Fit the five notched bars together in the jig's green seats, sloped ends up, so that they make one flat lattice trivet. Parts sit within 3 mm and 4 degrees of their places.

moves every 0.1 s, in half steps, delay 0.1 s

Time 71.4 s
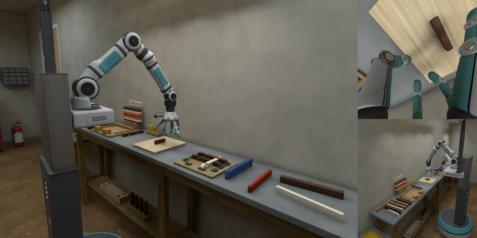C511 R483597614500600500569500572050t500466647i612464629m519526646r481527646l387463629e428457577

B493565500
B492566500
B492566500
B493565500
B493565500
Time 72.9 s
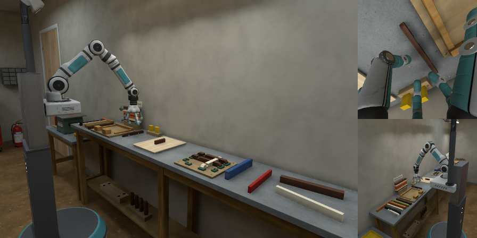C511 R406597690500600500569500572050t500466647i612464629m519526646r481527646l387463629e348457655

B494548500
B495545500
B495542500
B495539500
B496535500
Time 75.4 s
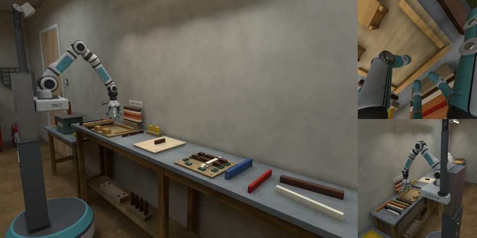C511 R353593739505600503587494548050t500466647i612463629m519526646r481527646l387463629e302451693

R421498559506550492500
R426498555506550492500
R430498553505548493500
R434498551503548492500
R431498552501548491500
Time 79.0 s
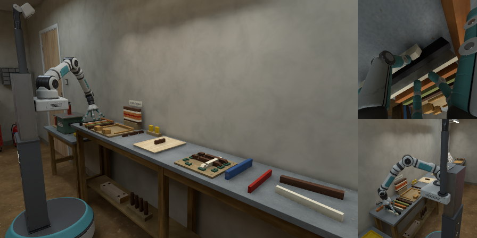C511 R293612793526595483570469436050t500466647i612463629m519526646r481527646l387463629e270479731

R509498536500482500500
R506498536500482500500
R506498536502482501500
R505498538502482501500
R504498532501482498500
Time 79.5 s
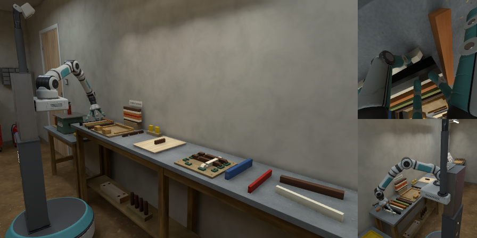C511 R295612805528595488581470450050t500466647i612463629m519526646r481527646l387463629e270486735

R500496527501484498500
R500496520500490500500
R501496513500494500500
R499488504
R498476499503498502500
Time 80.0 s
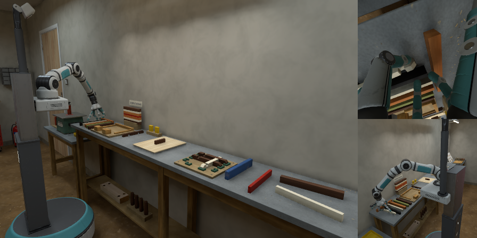C511 R296611811530595491585469458050t500466647i612463629m519526646r481527646l387463629e270489736

R491466496506500516500
R481464492508500530500
R475476490510500534500
R470490491508500533500
R474498491507500525500
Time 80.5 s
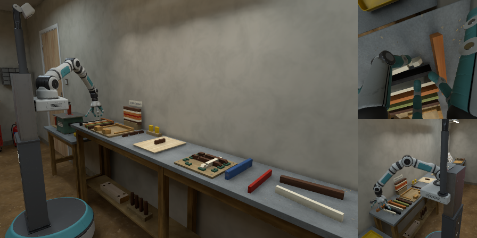C511 R290605810509600497590491457050t500466647i612463629m519526646r481527646l387463629e273480732

R482500494505500513500
R491500496
hold
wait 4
R501496496
hold
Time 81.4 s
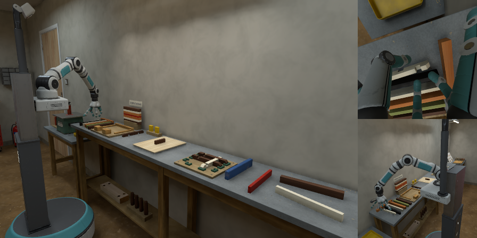C511 R287605810500600500590500457050t500466647i612463629m519526646r481527646l387463629e275478730

hold
R500498497
hold
R500496497
R501488496499500502500
R500480493494502501500
R501470481488504499500
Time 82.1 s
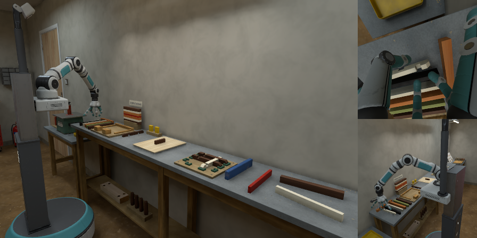C511 R287603809500600498590499456050t500466647i612463629m519526646r481527646l387463629e275478730

R503466465481504499500
R506472450476506500500
R507482439468506500500
R508490434466508500500
R508496434466508500500
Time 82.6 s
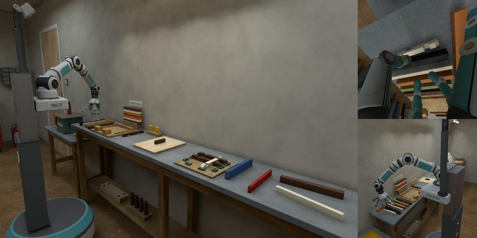C511 R289597795499596474587488453050t500466647i612463629m519526646r481527646l387463629e276477729

R508502437468506500500
R506504443476504500500
R505506452482504502500
R503508461487504501500
R501508474493502500500
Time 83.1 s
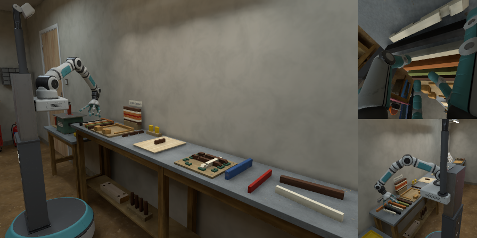C511 R290599781497589455585479453050t500466647i612463629m519526646r481527646l387463629e277479730

R499506484
R499504492498500499500
hold
hold
hold
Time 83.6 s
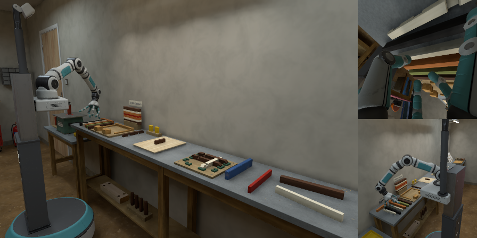C511 R290600779497588452585477453050t500466647i612463629m519526646r481527646l387463629e277480731

R500502497500504500500
R501508496501508498500
R502516497500502500500
R502520497499494502500
R500520497502494501500
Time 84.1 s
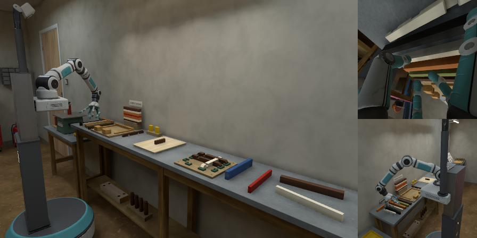C511 R290604778497587452585477452050t500466647i612463629m519526646r481527646l387463629e278483732

R498516499
R500510497
R500506497
R498502499
R497500500500498500500
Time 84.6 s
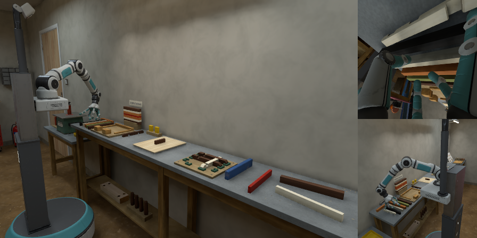C511 R290607779497588453585477453050t500466647i612463629m519526646r481527646l387463629e278484733

R495498504500496500500
R491498509500494500500
R489498512500488500500
R487498515500486500500
R488496513500486500500
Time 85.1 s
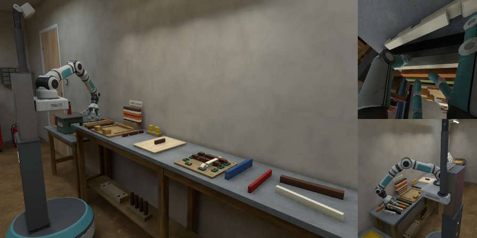C511 R288607782501588452589477460050t500466647i612463629m519526646r481527646l387463629e275487734

R490498510500488500500
R491498506500492500500
R493496503
R498484499501498498500
R502474497503498500500
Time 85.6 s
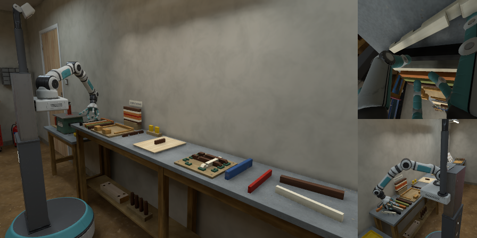C511 R286606784505588452591477466050t500466647i612463629m519526646r481527646l387463629e273487735

R501460506509500501500
R496456519518500503500
R491464537529500504500
R485482548537500504500
R486496551539500503500
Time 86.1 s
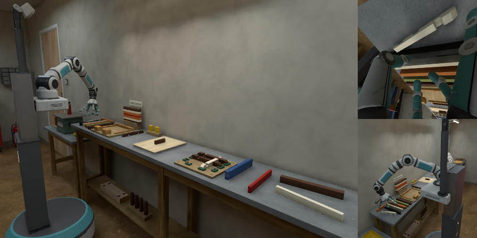C511 R284598793503596472592486463050t500466647i612463629m519526646r481527646l387463629e273476729

R487508550539498503500
R489520539534498504500
R493530524527500504500
R496526512518500503500
R499518502509500501500
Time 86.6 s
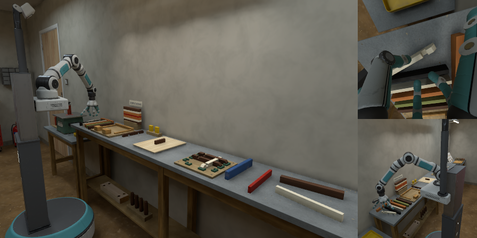C511 R282604804500600498592500461050t500466647i612463629m519526646r481527646l387463629e273474728

R500508497
hold
hold
R500506497t500502500m499499500r501499500
R500514497501502498500t500505500m497496500r503496500
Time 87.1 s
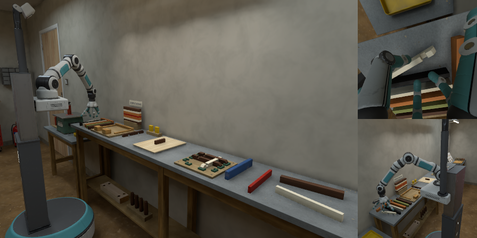C511 R282606804500600500592500461050t500467647i612463629m519526646r481527646l387463629e273474728

R500526497501504498500t500508500m495493500r505493500
R498532499500506500500t500510500m494491500r506492500
R498534499t500511500m493491500r507491500
R500530497t500511500m493490500r507491500
R501520496t500511500m494491500r507490500
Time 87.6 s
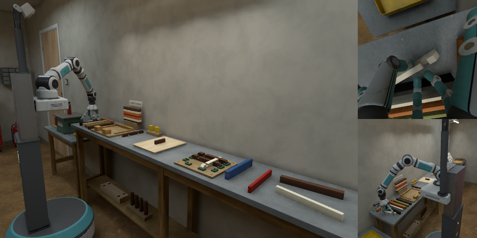C511 R282614804500600500591500458025t500480647i612463629m512517647r488518647l387463629e273479731

R500512497t500507497i499500501m496494497r504494497l501501501
R500504497t500515491i495502505m492489492r508489492l504502504
Rt500521485i494502505m489484487r510485488l507502506
Rt500519487i494502505m491485489r508487490l506502505
Rt500521486i494502505m491484489r508485490l506502505
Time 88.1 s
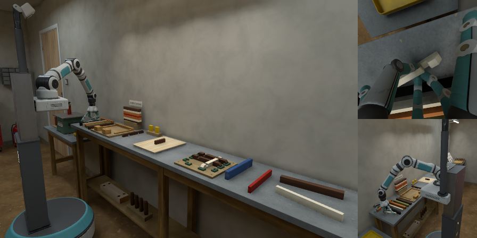C511 R282617804500600500591500458011t500487646i607465635m506512645r493512645l393465634e273481732

Rt500522485i494502505m491482488r509484489l506502505
Rt500522484i494502505m491482487r509483488l506502505
R500496497i495502504l506502504
R500488497i498501502l503501502
R500476497501500498500
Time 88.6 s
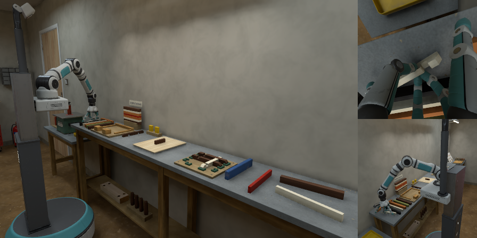C511 R282616804500600500591500458011t500487645i600468640m506512645r493512645l401468640e273481732

R500456497m492481487r508483488l503501502
R500440497
R501428498
R500426497
R500442497
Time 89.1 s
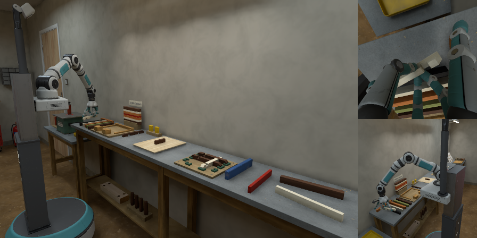C511 R282600804501600501591500458010t500487645i598468641m507511645r493512645l403469642e272471726

R500462497
R501482498
hold
R500498497t500523484m493480487r507482489
hold
